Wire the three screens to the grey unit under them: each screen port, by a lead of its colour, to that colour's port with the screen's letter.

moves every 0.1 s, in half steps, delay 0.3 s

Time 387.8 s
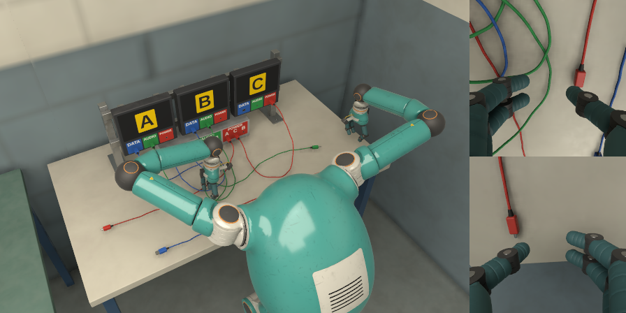C545 R624800584509599506452498588040t500471645i512528646m488528647e660730518 L469800505491600498539502408040t500529645i512472647m488472646e414732464

B476505500
B468506500
B470506500
B483503500
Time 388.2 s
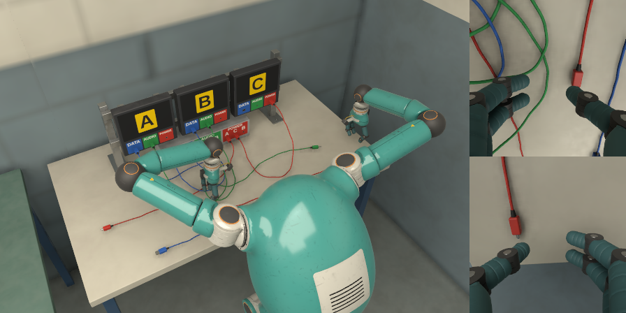C545 R625801582509599506452499588040t500471645i512528646m488528647e661730517 L470800503491600497538501408040t500529645i512472647m488472646e415732462

hold
hold
hold
hold
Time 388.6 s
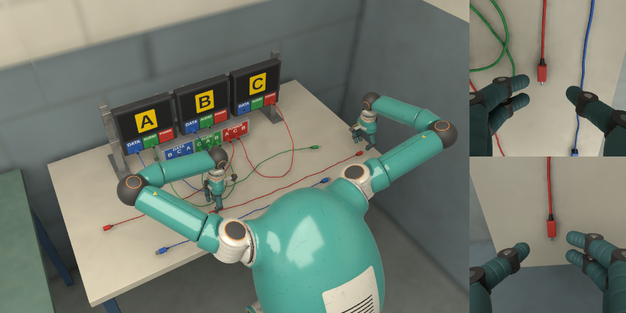C545 R628799569509599507452498588040t500471645i512528646m488528647e664730505 L473800491490600498538502408040t500529645i512472647m488472646e418732451

hold
hold
hold
hold
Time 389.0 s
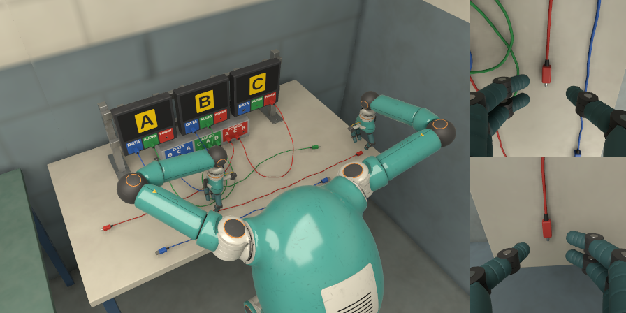C545 R628800571509599506452498588040t500471645i512528646m488528647e664730506 L473800493491600498538502408040t500529645i512472647m488472646e418732451

hold
R500514500t500505500i500495500m500495500 L500514500t500495500i500505500m500504500
R498530500 L499528502
R498536499m500495500 L499534502t500495500i500505500m500504500
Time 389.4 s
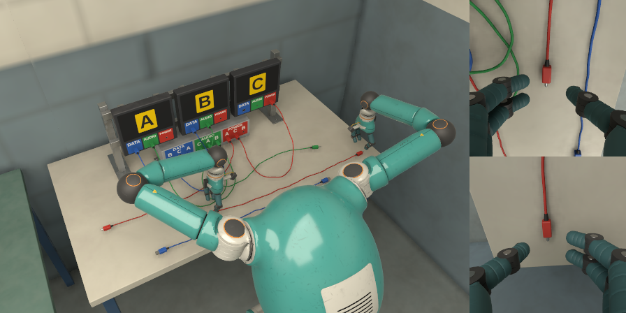C545 R628800571509599506452498588040t500471645i512528646m488528647e664730506 L473800493491600498538501408040t500529645i512472647m488472646e418732451

R498534499t500505500i500496500m500495500 L499534502500498502500t500495500i500505500m500504500
R500536498t500504500i500496500m500495500 L498536500t500495500i500505500m500504500
R500536500t500504500i500496500m500495500 L500536500t500495500i500505500m500504500
R500528500t500504500i500496500m500495500 L500528500t500495500i500505500m500504500
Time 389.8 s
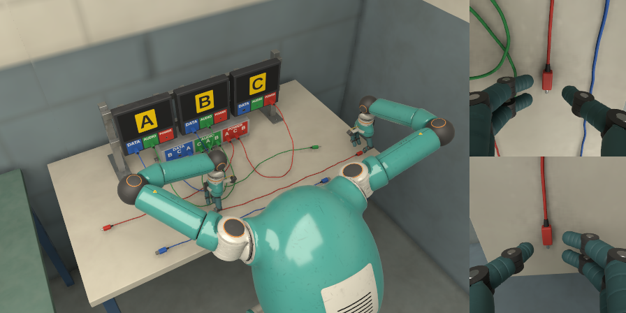C545 R628806571509599506452499588030t500476645i512524646m488523647e664730507 L473806493490600498539501408031t500524645i512477647m488476646e418734452

R500518500t500504500i500496500m500495500 L500518500t500495500i500505500m500504500
R500510500t500504500i500496500m500495500 L500510500t500495500i500505500m500504500
R500504500500498500500t500504500i500496500m500495500 Lt500495500i500505500m500504500
Rt500504500i500496500m500495500 Lt500495500i500505500m500504500
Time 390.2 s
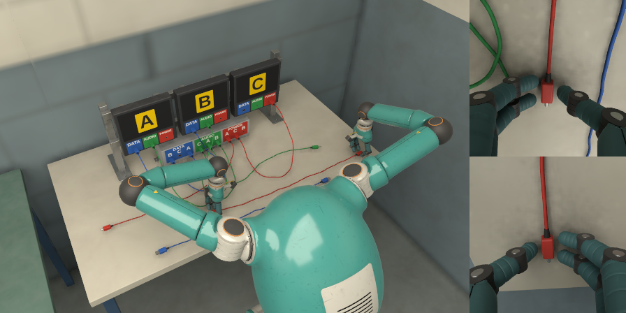C545 R628813571509599506452499588020t500481645i512519646m488517647e663730509 L472813493490599498539502408020t500518645i512483647m488480646e418738454

R500500498500500500500t500504500i500496500m500495500 Lt500495500i500505500m500504500
Rt500499500i500496500m500500499 Lt500499499i500501499m500500501
Rt500501500i500501500m500498499 Lt500494497i500506498m500504499
Rt500506498i500497499m500494498 Lt500489494i500510496m500508496
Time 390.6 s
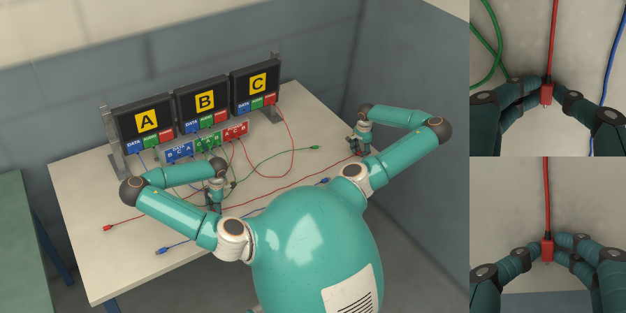C545 R627814571508599507452498587012t500485645i512515646m488513647e663730509 L472813494490599498539503408012t500513646i512485647m488484647e418739454

Rt500513495i500493497m500490497 Lt500485493i500513495m500512495
R500496500500498500500t500518492i500488495m500486494 L501500498t500484492i500514494m500513494
R493470498500488500500t500520490i500485494m500483493 L504486499498508500500t500482491i500516494m500514494
R480440493500478500500i500485494m500483492 L507468504498518500500t500481491i500517494m500515494
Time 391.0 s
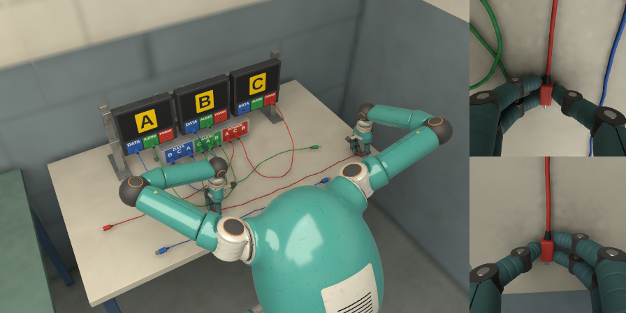C545 R627814571508599507452498588011t500486646i512514646m488512647e663730509 L472813493490599498539503408010t500512645i512486646m488485646e418739454

R448424490500468500500t500517492i500486495m500485494 L510456508498528500500t500487494i500512496m500510496
R420426491500460500500t500513494i500489496m500488495 L511452512498536500500
R393448493500456500500t500516493i500488495m500486494 L511452522500538500500e513472509
R379470494500456498500t500514494i500489496m500487495 L512452532500538500500e516472515
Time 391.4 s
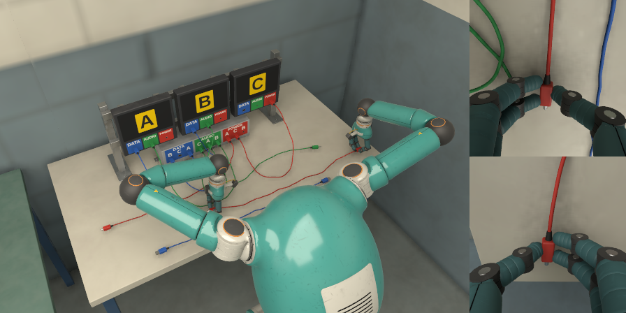C545 R624805570508599508442498581008t500487645i512513646m488511647e664729507 L473809494489599498531501405008t500511645i512486646m488486646e418737455

R373480496500456498500 L512456540498540500500
R371482496500456500500m500488495 L511460547498540500500
R371482496500458500500 L511466553500540500500
R371482496500458500500e419508583 L512472557500540502500
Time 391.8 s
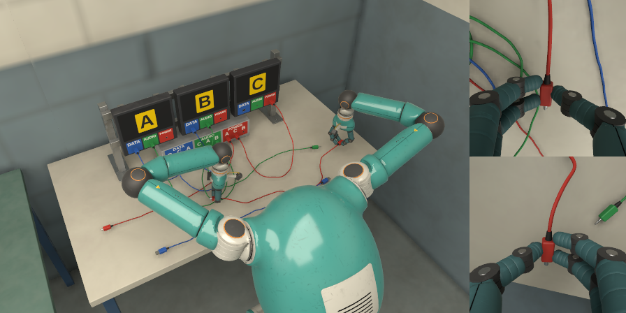C545 R600794568506599510418499558008t500487645i512514646m488511647e659731517 L476798499489599501502501400009t500511645i512486647m488485646e421732457

R371482496500456500500 L510474557500540502500
R371482496500456500500 L510474557500540500500
R373482496500456502500 L508474558500538500500
R372484498500456502500 L510474559500538500500
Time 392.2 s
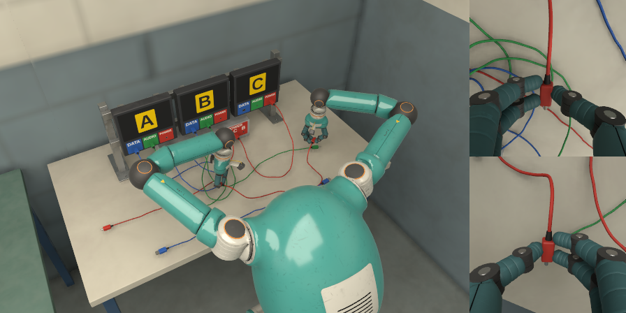C545 R571790567503599512404500528008t500487645i512514646m488512647e644734536 L479791511489599504471500404009t500511645i512486647m488485646e425730463

R374492506500458500500e387502542 L510474557500540502500
R377506517500458500500 L510474557500540502500e527490526
R385528536500456500500t500515493m500487494 L510474557500540500500
R400550553500456502500t500517492i500487495m500485494 L509476555500540500500
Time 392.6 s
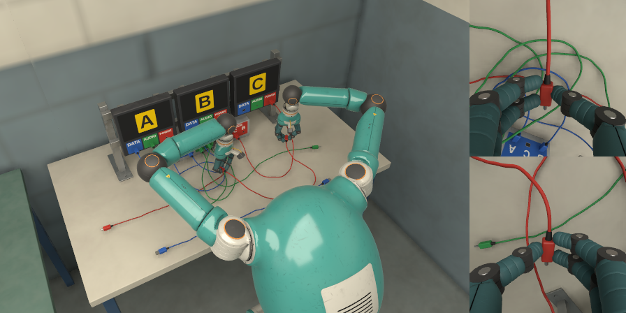C545 R543787567499599512400500495008t500487645i512514646m488512647e621735550 L481785524490599506444500417009t500511645i512486647m488485646e430730470

R421568566500456502500t500519491i500485494m500484493 L508478551500540500500
R441572572502460501500t500520490i500484493m500483492 L509480545500536502500
R457562560502472501500 L508482541500522502500
R472546544502486501500 L507484535
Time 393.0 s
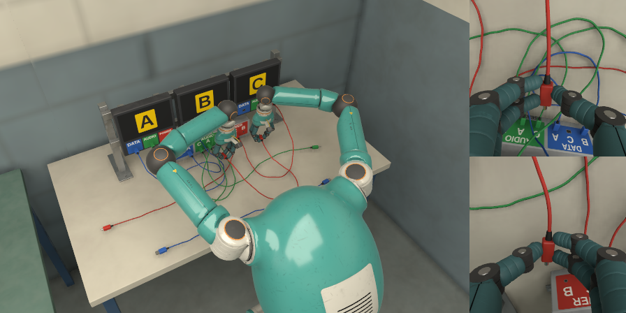C545 R518794575496599510407500462008t500487645i512513646m488511647e597740556 L483779537492599508422499438009t500511645i512486647m488485646e436729476

R488524526 L503490522
R498508509t500517492i500487495m500485494
R500500502500500500500t500514494i500490496m500488495 L500498500
R502500500
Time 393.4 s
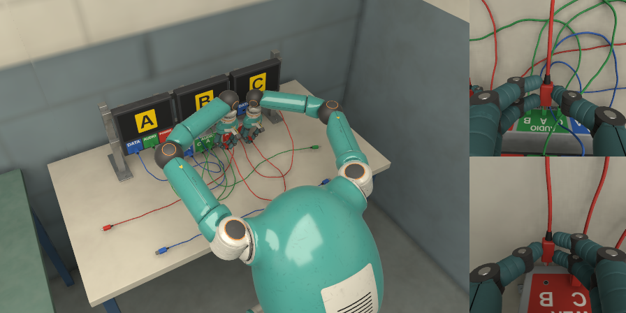C545 R510806587494599510416500446008t500487645i512513646m488511646e585748557 L484775545493599509414498449009t500511645i512486647m488485646e442729481

Re502492500
hold
hold
R495500512500494502500
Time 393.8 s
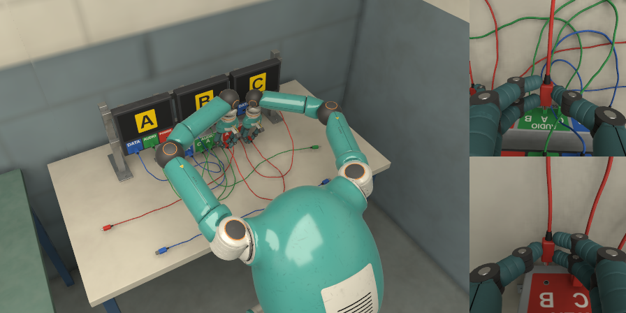C545 R510806587494599510416500446008t500487645i512513646m488511647e584749557 L484775545492599510414498449009t500511645i512486647m488485646e443728482

R490500525500490502500 Lt500488495i500513495
R486500528
R485500524
R487500522
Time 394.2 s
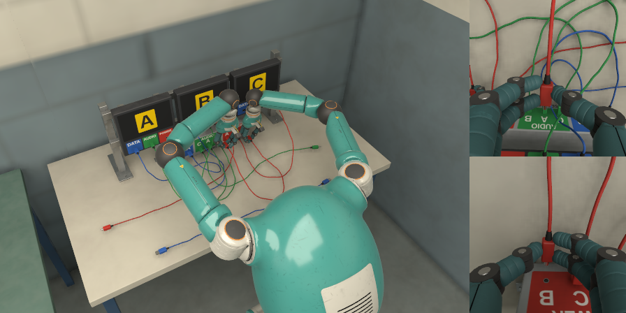C545 R509806589493599510417500444008t500487645i512513646m488511647e584748557 L484775545492599510414498449009t500511645i512486647m488485646e443728482

R490500519
R493500514
R495500512
hold
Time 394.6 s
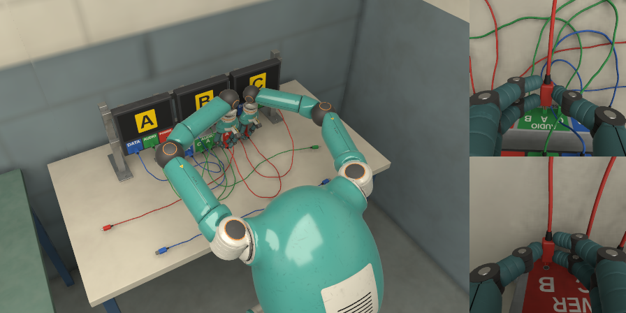C545 R506806594493599510418500442008t500487645i512513646m488511647e578749556 L484775545492599510414498449009t500512645i512486646m488486646e443728482

R497500505502498501500t500516493i500487495m500486495
Rt500518491i500486494m500485493
Rt500520490i500484493m500483493
R498500507t500523487i500481491m500480490
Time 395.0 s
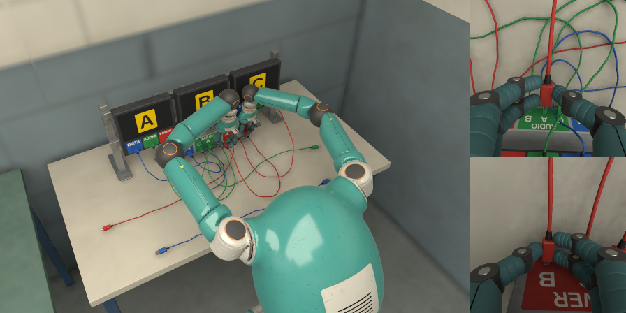C545 R505806595493599509418500442008t500487645i512514646m488511647e576749556 L485775545492599510414498449009t500512645i512486646m488486646e443728482

R497500511t500532480i500474487m500473486
R494500516t500533479i500473486m500472485
R492502518m500471484
R491502523
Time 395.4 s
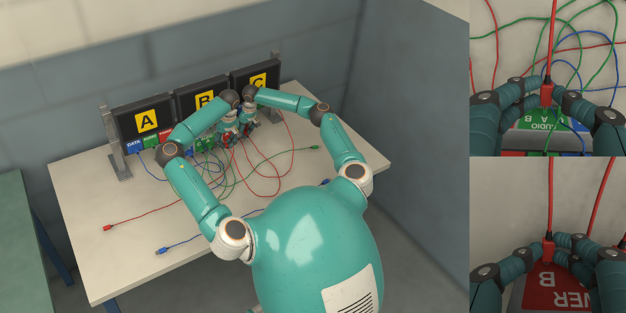C545 R505807596493599510419500441008t500488645i512513646m488511647e576749556 L485775545492599510414498449009t500512645i512486646m488486646e443728482

R490504525
R491502521502502501500
hold
hold
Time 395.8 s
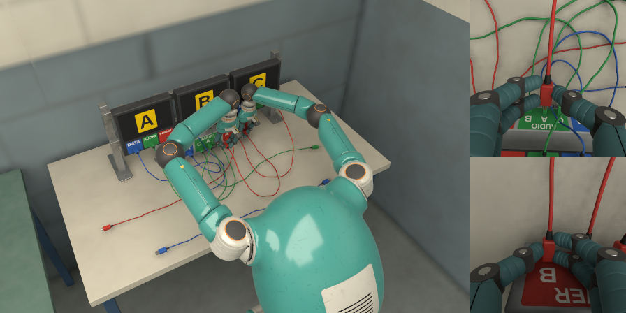C545 R505807597493599509419500441007t500488644i512514646m488511647e574750555 L485775545492599510414498449009t500512645i512486646m488486646e443728482

R495502514t500525485i500479490m500478489
R498500507t500509496i500493497m500492497
R499500504t500499500i500501500m500501500
R500496500t500498500i500502500m500502500
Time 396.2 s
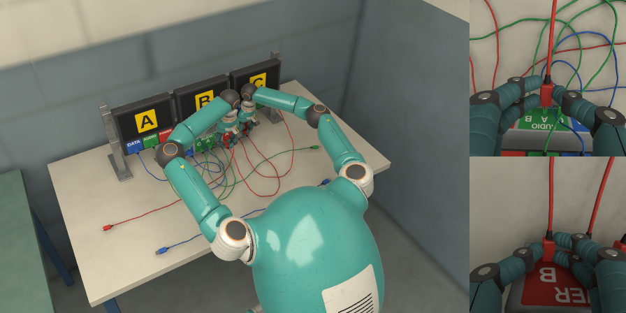C545 R505807597493599509419500442007t500488644i512514646m488511647e573750555 L485775545492599510414498449009t500512645i512486646m488486646e443728482

R503478489t500497500i500503500m500503500
R510460475500502500500t500497500i500504500m500503500
R522458447500514500500t500487500i500512500m500513499e543468506
R532466427500528500500t500487501m500513500e555466505
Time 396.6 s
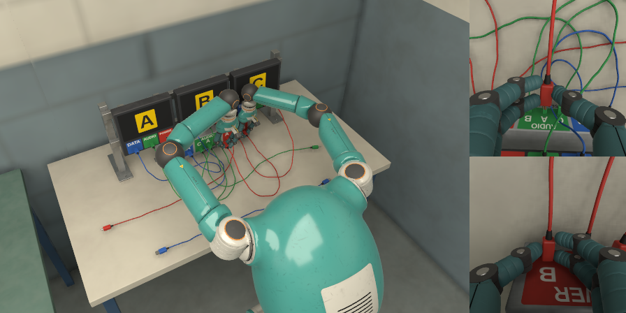C545 R505806597493599510419500442012t500485645i512516646m488514647e575750556 L484775546492599510414498449009t500512645i512486646m488486646e443728482

R533476416498540500500
R530482412498548500500
R530492410498550499500t500498500
R528492411498548499500
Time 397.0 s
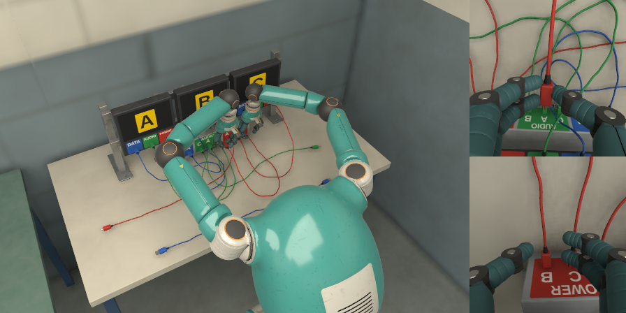C545 R510797585494599512411500454034t500474645i512526646m488525647e584744556 L484775545492599510414498449009t500512645i512486646m488486646e443728482

R528498411498548500500e520484499
R528498411498550500500
R527498409498550499500
R526496411498550500500
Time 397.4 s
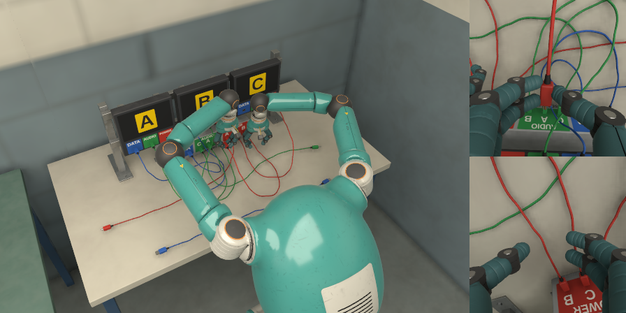C545 R516795565498599513401499489039t500471645i512528646m488527647e592741556 L484775545492599510414498449009t500512645i512486646m488486646e443728482

R525500409498550500500
R526500411498550500500
R526498411498550500500e486480495
R526498411500550500500
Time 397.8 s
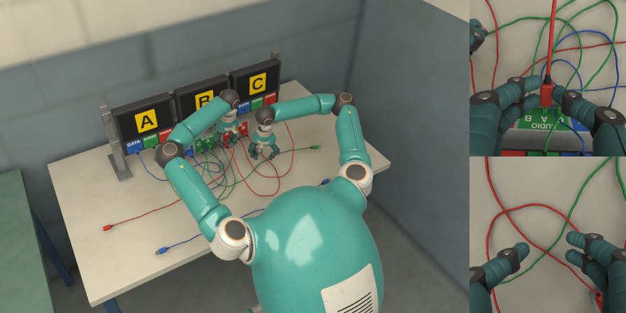C545 R522795545501599512404498527040t500471645i512528646m488527647e594738556 L484775545492599510414498449009t500512645i512486646m488486646e443728482

R526498411500550500500
R528500411498550499500
R525498418498550500500
R521500425498548500500
